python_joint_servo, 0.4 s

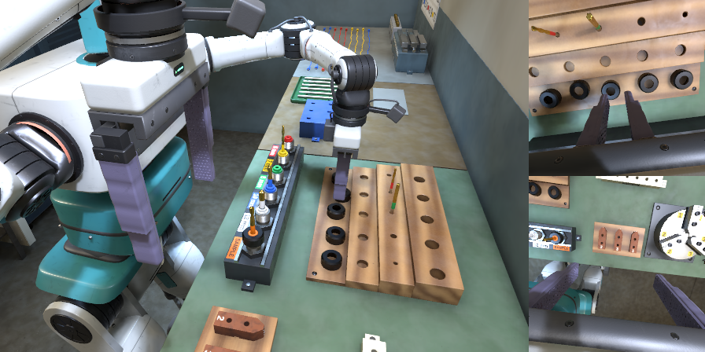R joints 140 57 -94 112 -48 113 -117, 307 -256 328, 0 0 -100, 0 -100 0, 128. L joints 95 33 -90 97 -85 93 -114, 466 132 94, -1 0 -100, 3 -100 0, 27. Torso joints 340. Base. Camera 479 -535 581, -22 79 -57, 97 25 -2
right.servo_j([2.439, 0.996, -1.636, 1.956, -0.845, 1.977, -2.041])
right.gripper.move(0.128)
left.servo_j([1.659, 0.574, -1.566, 1.689, -1.479, 1.618, -1.997])
left.gripper.move(0.027)
torso.move(0.340)
base.move(0.000, 0.000, 0.000)

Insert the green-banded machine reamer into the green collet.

left.servo_j([1.612, 0.461, -1.583, 1.315, -1.536, 1.586, -2.262])
